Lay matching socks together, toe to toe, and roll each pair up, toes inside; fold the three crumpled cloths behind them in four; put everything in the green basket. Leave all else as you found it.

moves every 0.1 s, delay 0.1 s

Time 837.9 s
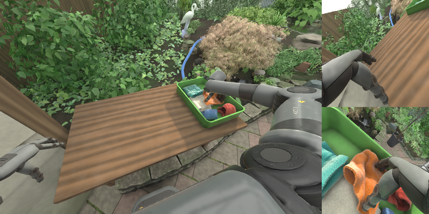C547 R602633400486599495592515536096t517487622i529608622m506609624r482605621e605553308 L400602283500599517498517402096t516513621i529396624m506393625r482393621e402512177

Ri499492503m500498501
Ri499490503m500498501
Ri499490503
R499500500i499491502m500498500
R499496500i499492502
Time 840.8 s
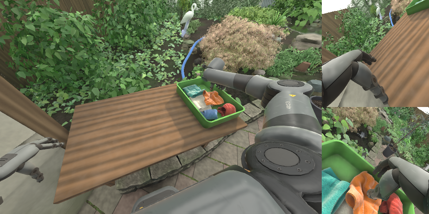C547 R604616413500600500591500541046t517516624i526579625m506580625r485579621e598551314 L400602283500599517498517402096t516513621i529396624m506393625r482393621e402512177

R501500504501499499500t500503500i500495500m500494500r500495500
Rt500504500i500496500m500495500r500495500
Rt500502500i500498500m500499500
R500500500t500509498i500494499m500497499
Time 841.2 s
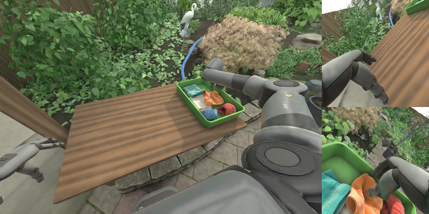C547 R605616415502600501590498543037t517520624i526573625m506573625r485573621e597552315 L400602283500599517498517401096t516513621i529396624m506393625r482393621e402512177

Rt500501500i500499500m500499500
R500501500r500499500
R500505500501500499500t500501500i500499500m500499500r500498500
R500511500502500497500t501510498i500494499m500497499r500497500
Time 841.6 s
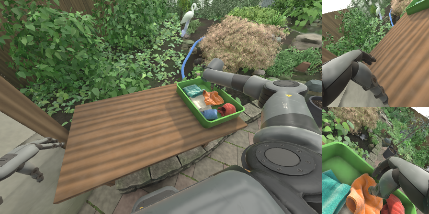C547 R605616415502600501590498543031t517523623i526570625m506571625r485572621e597552315 L400602283500599517498517401096t516513621i529396624m506393625r482393621e402512177

R500515500502501496500t500502500i500498500m500497500
R500516500501500496500t500505499i500498499m500498499r500497500
R500516500501500497500t499496501i500502500m500500501r500499500
R500515500501500498500t500501500i500499500m500499500r500498500
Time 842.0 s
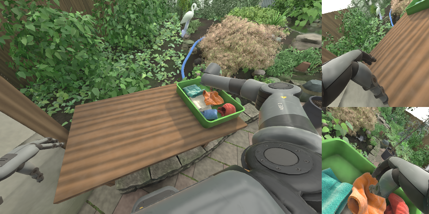C547 R605622415507600503590492542023t517528623i525567624m506568624r485569621e596555315 L400602283500599517498517401096t516513621i529396624m506393625r482393621e402512177

R500513500501500499500t501510497i500494499m500497499
R500511500t502521494i499488498m500494498
R500511500500500501500t500497501i500501501m500499500
R500510500499500502500
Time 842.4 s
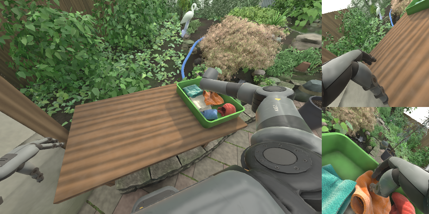C547 R605628416509600504590490542011t518536621i525562623m506566623r486567621e595558316 L400602283500599517498517401096t516513621i529396624m506393625r482393621e402512177

R500509500
R500508500499500502500
R500506500499500502500
R501504500499500502500t500497500i500502500m500503500r500503500
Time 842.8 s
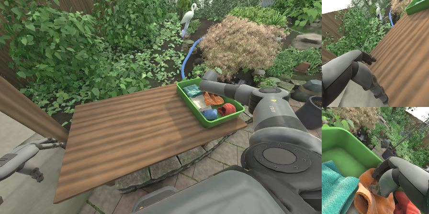C547 R605632416506600503590493542022t517527623i525567625m506566624r486567621e594560316 L400602283500599517498517401096t516513621i529396624m506393625r482393621e402512177

R500503500499500503500
R500502500499501503500t500496500i500504500m500505501r500504500
R499501500499501503500t499495500i500504500m500506501r500503500
R498501500498501504500t499494500i500504500m500506501r500503500
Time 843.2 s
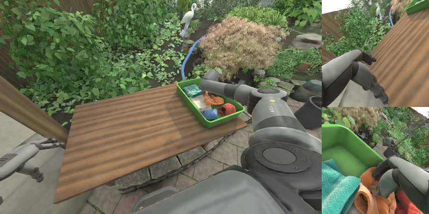C547 R605633416502600501591497542027t517525623i525568625m506569624r485569621e593561317 L400602283500599517498517402096t516513621i529396624m506393625r482393621e402512177

R498501499498501504500t500493500i500504500m500507500r500504500
R498502499498501504500t500493500m500506500
R498502499498501504500t500492500i500505500m500508500r500504500
R498501500498501504500t500492500i500505500m500507500r500503500e497497503
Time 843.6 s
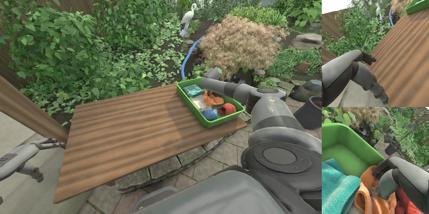C547 R604634415497600499591503540037t517520623i526573625m506574624r485574621e592561317 L400602283500599517498517402096t516513621i529396624m506393625r482393621e402512177

R497501500498501504500t500490500i501507500m500509500r500504500
R498501499499501503500t500491500i501506500r500504500
R498501499499501503500t500490500i501508500m500509500r500505500
R498501499499501503500t500490500i501507500m500508500r500505500
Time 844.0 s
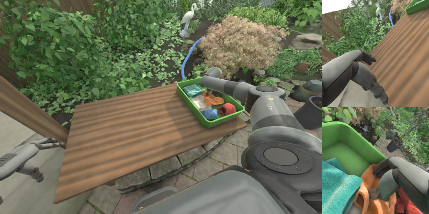C547 R603633415492600497592509539049t517514623i526579625m506581624r485578621e592560318 L400602283500599517498517402096t516513621i529396624m506393625r482393621e403512177

R498501499499501502500t500489500i501508499m500509500r499506499
R498501499499501502500t500489500i501507500m500508501r499506499
R498501499499500502500t500488499i501507499m500509500r499507499
R497501499499500502500t500488499i501507500m500509500r500505500
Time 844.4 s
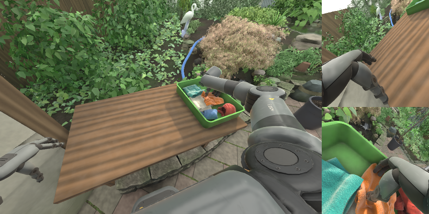C547 R602633415489599496592512537062t517508623i527587624m506586624r484585621e591560318 L400602283500599517498517402096t516513621i529396624m506393625r482393621e403512177

R497501499t500490499i501506500m500509500r500504500
R498501500499500501500t500490499i501507500m500510500r500505501
R498501500499500502500
R498501500t500500501i501505499m500508500r499506500
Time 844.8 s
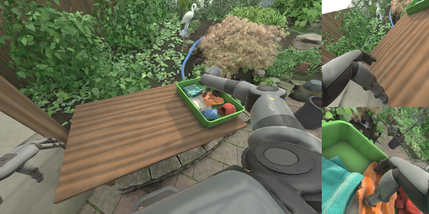C547 R600633414487599494592514537081t517496623i528594624m506594624r483591621e591559318 L400602283500599517498517402096t516513621i529396624m506393625r482393621e403512177

R498500499500501501500t500504501i500502500
R498500499500501501500t500505501r500501500
R498501499i500498501m500501501
R497501499499500501500t500499501i500500501r500501500
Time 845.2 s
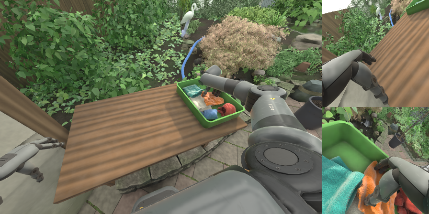C547 R599632414485599494592516536085t517497623i528598624m506599624r483596621e592559318 L400602283500599517498517402096t516513621i529396624m506393625r482393621e403512177

R497500499499500502500t500497500r500503500
R496500499t500496500i500502500r500504500
R497500499t500496500i500502500m500501500r500505500
R497501499t500495500i500504500m500503500r499506500
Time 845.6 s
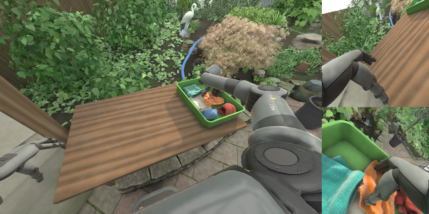C547 R598632413483598494592518536087t517496624i528599625m506600625r483599621e592559318 L400602283500599517498517402096t516513621i529396624m506393625r482393621e402512177

R498501499t500496499i500505499m500504500r499506500
Rm500504500r500505500
hold
hold
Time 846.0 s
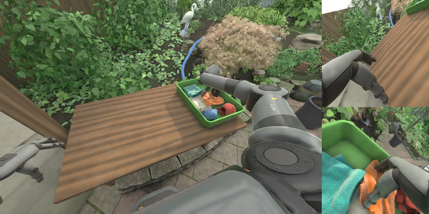C547 R597632413483598494592518536096t516490623i529602625m506604625r482605621e592559318 L400602283500599517498517402096t516513621i529396624m506393625r482393621e403512177

hold
R500497500m500501500r500500499
R500493500t500501500r500499499
R500489500r500498500
R500486500500500500500i500502499m500499500
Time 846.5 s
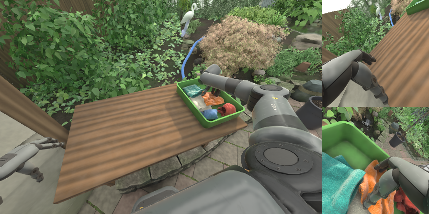C547 R597631413483598493592518536096t516490623i529601625m506605625r482605621e593558317 L400602283500599517498517401096t516513621i529396624m506393625r482393621e402512177

R500484500500500499500r500498501
R499484499501500498500i500502499m500498500
R499485499r500499500
R499486499500500499500r500498500
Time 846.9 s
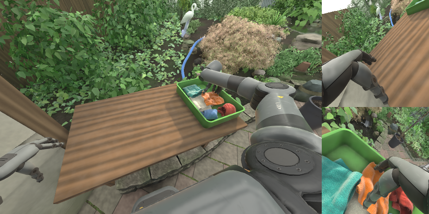C547 R597624413485599494592516536094t516491623i528599626m506604625r482603621e594555317 L400602283500599517498517401096t516513621i529396624m506393625r482393621e402512177

R500487498500499499500r500499500
R499488497501497498500
R498489495501494498500t500505502i500501500m500498501
R498488493501491498500t500501501i500503499m500499500
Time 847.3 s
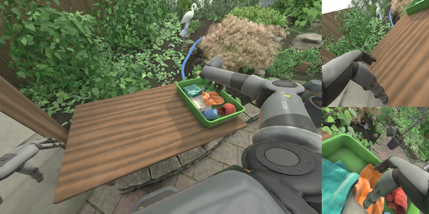C547 R596618412487599495591514538093t516491623i528598626m506603625r482602621e597552315 L400602283500599517498517401096t516513621i529396624m506393625r482393621e402512177

R499488492501489497500t500504501i500502499m500499500
R499488491502487497500t500498500i500502499r500499500
R498489490502486497500t500504501i500500499m500498500e516484484
R498490490502485497500t500498500i500504499m500499500
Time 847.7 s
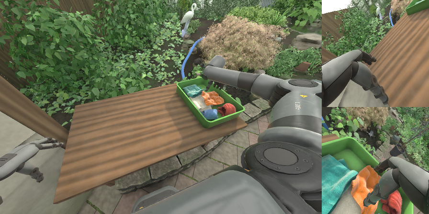C547 R596613409492600495585509553088t517494624i528597626m506602625r482602621e603548310 L400602283500599517498517401096t516513621i529396624m506393625r482393621e402512177

R497490490502485498500
R498491489502486498500i500504498r500499500
R499491490502487498500t500502501m500499500
R499492491502488499500t500499500i500501499r500499500
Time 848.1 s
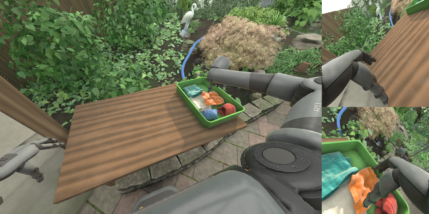C547 R595609404498600498571503570090t517493624i528600626m506600625r483601621e609542303 L400602283500599517498517401096t516513621i529396624m506393625r482393621e402512177

R498493493501490499500t500502501i500502500
R499495495501492499500t500511502i500498500m500496500
R499497497t501521503i500492501m500494500
Rt500497499i500503499m500501500
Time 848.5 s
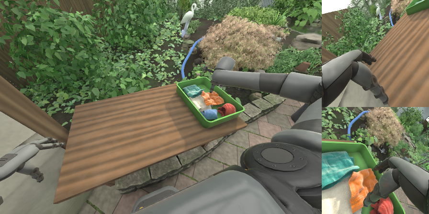C547 R594606401500600500559500581085t517496625i528597626m506599625r483600621e612537298 L400602283500599517498517402096t516513621i529396624m506393625r482393621e402512177

hold
Ri501507498
R500500499500499500500t500493499i500504499m500503500r500501500
R497497495501497500500
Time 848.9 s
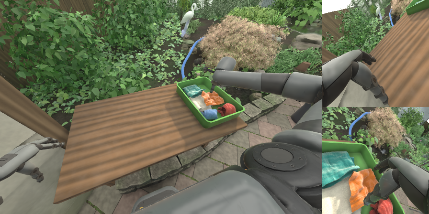C547 R594606401500600500559500581087t517495624i528599625m506599625r483600621e613537297 L400602283500599517498517401096t516513621i529396624m506393625r482393621e402512177

R493493489501495499500t500497500i500502500m500502500r500502500
R490489484501492499500i500501500
R488487482501490499500t500498500i500501500m500502500r500502500
R486486479502488499500t500498500i500501500
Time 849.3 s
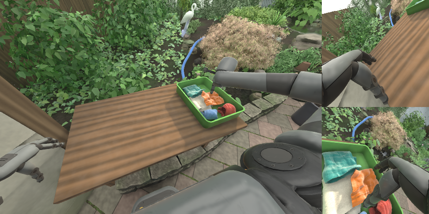C547 R592603397501600502552498585093t517492623i529602625m506602625r482602621e614533293 L400602283500599517498517401096t516513621i529396624m506393625r482393621e402512177

R485486477502487500500m500502500
R484485476502487500500t500499500i500502500m500502500r500502500
R483485475502487500500t500498499
R483486474502487499500i500503499m500502500r500502500
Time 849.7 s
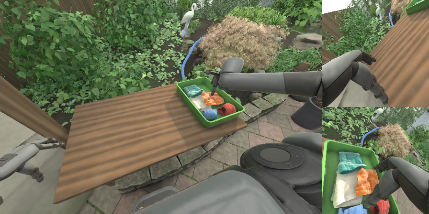C547 R585597387502600505535495593096t517490623i529602625m506604625r482604621e616524284 L400602283500599517498517401096t516513621i529396624m506393625r482393621e402512177

R483488474502487500500t500498499m500502499r500502500
R483491475502487500500i500502500m500502500r500502500
R484493476502488500500m500502500
R484496477502489500500e498489480
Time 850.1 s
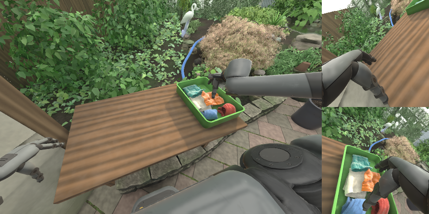C547 R578592376502600509516490598096t516488622i529606624m506606624r482607621e616515273 L400602283500599517498517401096t516513621i529396624m506393625r482393621e402512177

R483497477502490500500
R482498475502490501500
R484498475503491501500
R487497480503492501500e484474486
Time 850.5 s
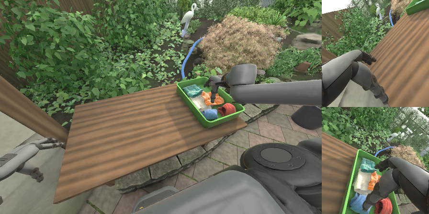C547 R570590366500599513500487599096t516487622i529604624m506607625r482607621e614510264 L400602283500599517498517401096t516513621i529396624m506393625r482393621e402512177

R489497484502494500500e472463494
R488500485501494500500e471466498
R486500484501493501500e476475496
R486501482501492501500e484485493
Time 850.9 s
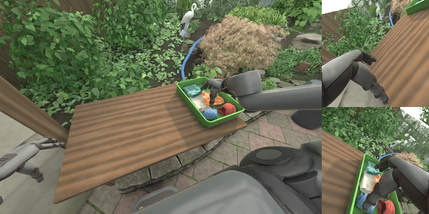C547 R564589358499599517489483598096t516487622i529604624m506607625r482607621e605497260 L400602283500599517498517402096t516513621i529396624m506393625r482393621e402512177

R491501487e493494495
R498501495500498501500e499499498
R500500500
hold
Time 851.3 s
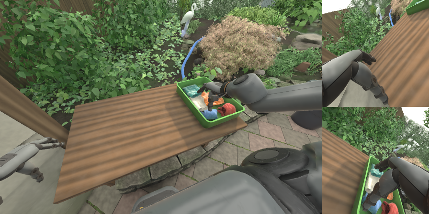C547 R560589353497598518482482597096t516487622i529604624m506607625r482607621e601493258 L400602283500599517498517402096t516513621i529396624m506393625r482393621e402512177

hold
hold
hold
hold
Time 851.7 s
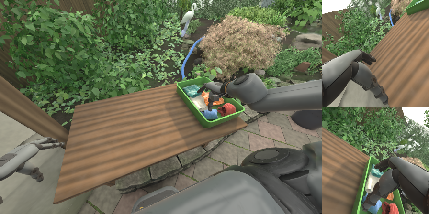C547 R560589353496598518482482597096t516487622i529604624m506607625r482607621e601493258 L400602283500599517498517401096t516513621i529396624m506393625r482393621e402512177

hold
hold
hold
hold
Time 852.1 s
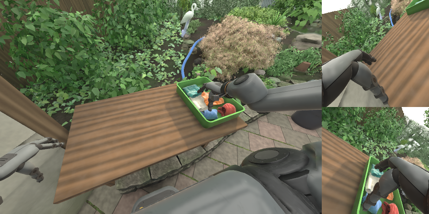C547 R560589353496598518482482597096t516487622i529604624m506607625r482607621e601493258 L400602283500599517498517401096t516513621i529396624m506393625r482393621e402512177

hold
hold
hold
hold
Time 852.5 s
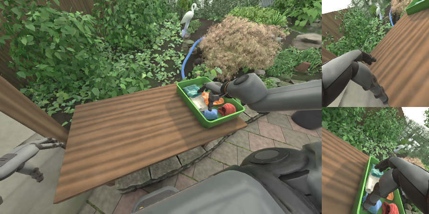C547 R560589353496598518482482597096t516487622i529604624m506607625r482607621e601493258 L400602283500599517498517402096t516513621i529396624m506393625r482393621e402512177

done
